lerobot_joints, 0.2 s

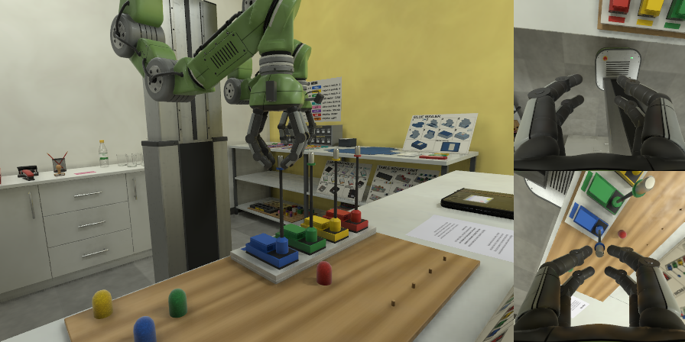R joints -6 -26 61 77 121 147 98, 428 -164 986, 0 0 -100, 88 47 0, 20, tips 19 -17 146, 18 19 147, -18 15 146, -18 -16 146. L joints -8 -61 45 126 56 -144 152, 221 180 994, 0 0 -100, -4 -100 0, 49, tips 18 33 147, 18 -32 147, -18 -32 147, -18 32 147. Torso joints 838. Base. Camera 775 -579 1057, -69 71 -17, 72 69 -3
{"right_j1.pos": -5.5, "right_j2.pos": -26.1, "right_j3.pos": 61.4, "right_j4.pos": 76.8, "right_j5.pos": 120.8, "right_j6.pos": 146.8, "right_j7.pos": 98.5, "right_grip.pos": 16, "right_thumb_x.pos": 18.7, "right_thumb_y.pos": -17.1, "right_thumb_z.pos": 146.1, "right_index_x.pos": 18.4, "right_index_y.pos": 19.4, "right_index_z.pos": 146.8, "right_middle_x.pos": -18.4, "right_middle_y.pos": 15.5, "right_middle_z.pos": 146.1, "right_ring_x.pos": -18.4, "right_ring_y.pos": -15.8, "right_ring_z.pos": 146.4, "left_j1.pos": -7.6, "left_j2.pos": -61.0, "left_j3.pos": 45.3, "left_j4.pos": 126.4, "left_j5.pos": 56.5, "left_j6.pos": -143.6, "left_j7.pos": 152.1, "left_grip.pos": 39, "left_thumb_x.pos": 18.4, "left_thumb_y.pos": 32.8, "left_thumb_z.pos": 146.5, "left_index_x.pos": 18.4, "left_index_y.pos": -32.5, "left_index_z.pos": 146.6, "left_middle_x.pos": -18.4, "left_middle_y.pos": -32.5, "left_middle_z.pos": 146.6, "left_ring_x.pos": -18.4, "left_ring_y.pos": 32.5, "left_ring_z.pos": 146.6, "t1.pos": 837.5, "forward.pos": 0.0, "left.pos": 0.0, "turn_left.pos": 0.0}

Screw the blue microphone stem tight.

{"right_j1.pos": -6.2, "right_j2.pos": -26.9, "right_j3.pos": 65.6, "right_j4.pos": 71.7, "right_j5.pos": 124.5, "right_j6.pos": 142.6, "right_j7.pos": 72.1, "right_grip.pos": 14, "right_thumb_x.pos": 18.8, "right_thumb_y.pos": -17.1, "right_thumb_z.pos": 146.1, "right_index_x.pos": 18.4, "right_index_y.pos": 17.6, "right_index_z.pos": 146.7, "right_middle_x.pos": -18.4, "right_middle_y.pos": 16.0, "right_middle_z.pos": 146.2, "right_ring_x.pos": -18.4, "right_ring_y.pos": -16.5, "right_ring_z.pos": 146.5, "left_j1.pos": -7.6, "left_j2.pos": -60.7, "left_j3.pos": 45.1, "left_j4.pos": 126.5, "left_j5.pos": 56.5, "left_j6.pos": -143.6, "left_j7.pos": 152.1, "left_grip.pos": 39, "left_thumb_x.pos": 18.4, "left_thumb_y.pos": 33.2, "left_thumb_z.pos": 147.0, "left_index_x.pos": 18.4, "left_index_y.pos": -32.4, "left_index_z.pos": 146.9, "left_middle_x.pos": -18.4, "left_middle_y.pos": -32.4, "left_middle_z.pos": 146.9, "left_ring_x.pos": -18.4, "left_ring_y.pos": 32.4, "left_ring_z.pos": 146.9, "t1.pos": 837.9, "forward.pos": 0.0, "left.pos": 0.0, "turn_left.pos": 0.0}
